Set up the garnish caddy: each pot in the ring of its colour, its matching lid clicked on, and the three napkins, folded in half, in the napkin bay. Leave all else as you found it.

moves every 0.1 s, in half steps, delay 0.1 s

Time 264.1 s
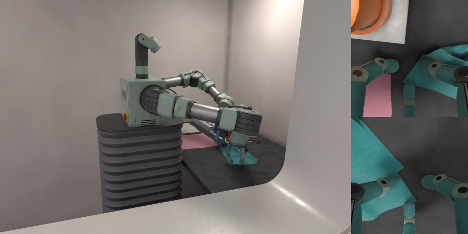C514 R577624527500600500422500438040t500472646i524514647m476514647e561556458 L572624587500600500581500442038t500527647i523487646m477486647e529532633

hold
R496498501 L496498503
R496502501 L496502503
R496506501 L496506503
R498508502 L498508500
R498506502 L498508500
R498506502 L498508500
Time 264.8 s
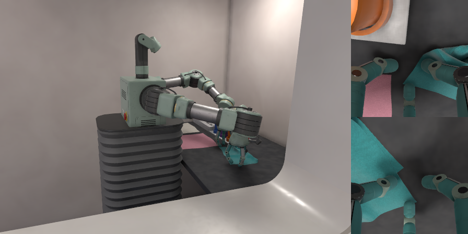C514 R576625527500600500422500438040t500472646i524514647m476514647e561557458 L572625587500600500581500442039t500528647i523487646m476486647e529533633

R498506500 L496508501
R498508500
R498508500498502500500
Lt500501500m499501500
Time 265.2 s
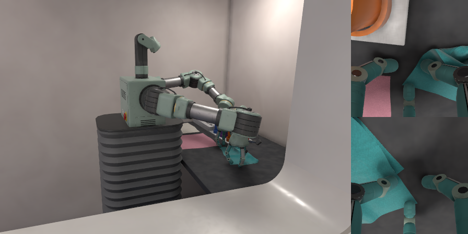C514 R577625527500600500422501438040t500472646i525514647m476514646e561557458 L572625587501600500582499442038t500527646i523487646m477486646e529533633

L496508501500500502500
Rt500499501i499500500
Ri499499500m499499501 Lt500502501
Lm499501501
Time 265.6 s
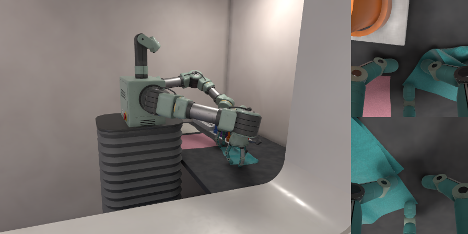C514 R577625527500600500421500438040t500473646i525514647m476514646e562557459 L572625587500600500582500442038t500527646i523487646m476486646e529534633

Rt500503501i496497500m502498501 Lt500498501i497502500m502502501
R496506501t500504500i495497500m504497500 L496506499t500497501m503503501
R496506503t500505500 Lt500496500i496502500m504503500
R497506505t500505500i495498500m502498500 L495506497t500495500i496502500m504504500
R497504507t500505500i495498500m500499500 L495506497t500495500i496502500m505504500
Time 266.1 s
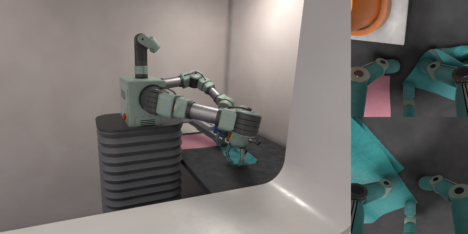C514 R576625527500600500421500438034t500475647i520512647m478514647e562557459 L572625587500600500582500442034t500525647i521488646m478486647e530534633

Rt500505500i495497500 L497506494t500495500i496502500m500502500
R495506507t500506500i495497500m499498500 L497506494t500495500i496502500
R493506507t500501500i495497500 L497506494t500495500i496502500
R493506507i495497500 Lt500496500i496502500
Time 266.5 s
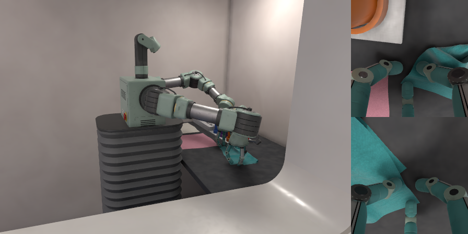C514 R577625528501600500421501439027t500480647i515509647m479515646e562557460 L572625586500600500582500442026t500519646i516490646m480485647e530534632

R493504505i495497499 L493506497t500496500i496503500
R493504505i495497500 Lt500496500i496503500
Ri494497499 Lt500496500i496503500
R494504503i495498500 Lt500496500i496502500
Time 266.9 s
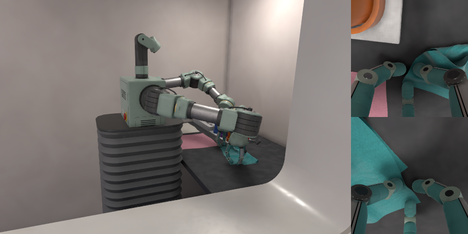C514 R577625528501600500421500439022t500480647i511506647m479514646e562557460 L573625586500600500582500442019t500514646i512493647m481486646e530534632

Ri495497499 Lt500496500i495502500
Ri495497500 Lt500497501i495502500
Ri494497499 Lt500496501i495503500
R496506503i495497499 Lt500496500i494503499
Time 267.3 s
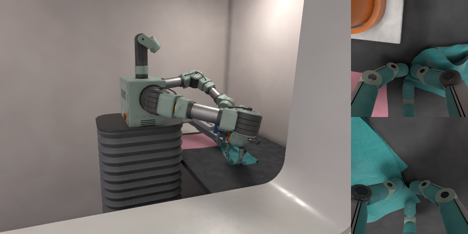C514 R576625528501600500421500439019t500480647i507504647m479513646e562557460 L572625586500600500582500442014t500510646i509495647m480487647e530534632

R496506503i494497499 Lt500495500i493503499
Ri494497499 Lt500494500i493504499
Rt500504498i493497496m504497498 L493506497t500494500i493504499
R497506505t500513494i483491488m515491493 Lt500497499i495503498m502501500
